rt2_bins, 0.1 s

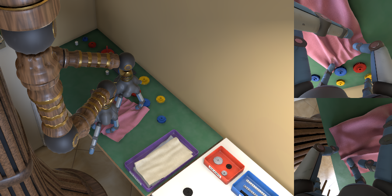R 317 71 803, -11 9 -99, 79 -60 -14, 43, tips 0 -32 179, 146 0 158, 0 32 178, -145 0 158. L 485 166 809, 1 1 -100, -64 76 0, 91, tips 0 56 179, 145 0 158, 0 -55 179, -141 0 162. Base. Camera 21 -1018 2297, 29 59 -75, 91 -41 3

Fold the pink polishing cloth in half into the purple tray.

0 128 128 128 128 128 128 198 128 128 128 128 128 128 128 128 128 128 128 128 128 128 128 128 128 128 138 128 126 128 128 128 128 128 130 128 128 128 128 128 128 128
